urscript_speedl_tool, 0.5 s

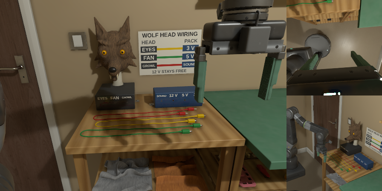R 158 113 306, 0 100 0, 100 0 4, 110. Camera 347, -1 34 94, 100 3 0

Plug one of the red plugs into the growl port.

speedl(in_tool([0.001, 0.000, 0.070, 0.00, 0.00, 0.00]), a=5)
rq_move(0)
